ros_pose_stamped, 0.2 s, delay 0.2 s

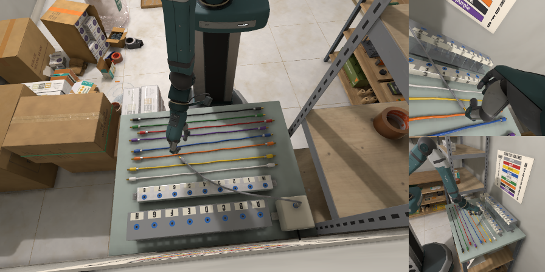R 570 -114 108, 17 10 -98, 89 -43 11, 16, tips 17 25 106, 17 69 108, 6 43 74. Base. Camera 884 -10 827, -44 -3 -90, -1 100 -3
pose: {position: {x: 0.5703, y: -0.1135, z: 0.1080}, orientation: {x: 0.841, y: 0.533, z: 0.099, w: 0.003}}
gripper: {position: 0.0160}
thumb: {thumb_x: 0.0172, thumb_y: 0.0251, thumb_z: 0.1064}
index: {index_x: 0.0170, index_y: 0.0687, index_z: 0.1078}
middle: {middle_x: 0.0061, middle_y: 0.0435, middle_z: 0.0741}
base: {forward: 0.0000, left: 0.0000, turn_left: 0.000}

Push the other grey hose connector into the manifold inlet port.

pose: {position: {x: 0.5702, y: -0.1456, z: 0.0577}, orientation: {x: 0.882, y: 0.454, z: 0.121, w: -0.036}}
gripper: {position: 0.0167}
thumb: {thumb_x: 0.0165, thumb_y: 0.0248, thumb_z: 0.1069}
index: {index_x: 0.0170, index_y: 0.0686, index_z: 0.1070}
middle: {middle_x: 0.0063, middle_y: 0.0435, middle_z: 0.0735}
